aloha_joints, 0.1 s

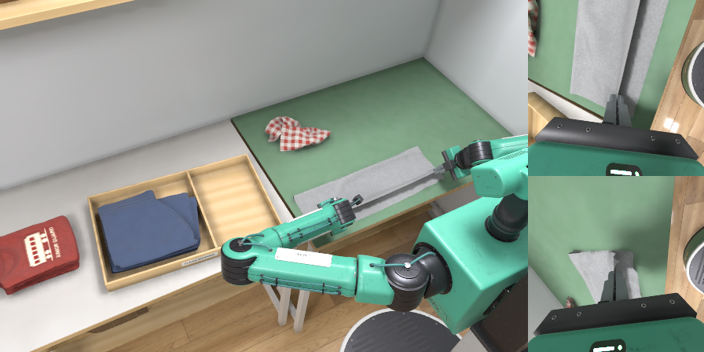R joints 99 75 -123 133 -132 52 -17, 484 -313 822, 48 13 -86, -87 3 -48, 2. L joints 83 55 -106 136 42 -68 2, 475 183 820, 48 -14 -87, -88 -3 -48, 2. Torso joints 558. Base. Camera -262 820 2166, 57 -30 -76, -45 -90 3
[1.450, 0.968, -1.847, 2.376, 0.727, -1.195, 0.033, 0.02, 1.734, 1.311, -2.142, 2.327, -2.300, 0.907, -0.298, 0.02, 0.558, 0.000, 0.000, 0.000]

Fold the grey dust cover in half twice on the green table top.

[1.432, 0.969, -1.855, 2.384, 0.697, -1.197, 0.047, 0.00, 1.709, 1.316, -2.147, 2.331, -2.338, 0.898, -0.280, 0.02, 0.558, 0.000, 0.000, 0.000]
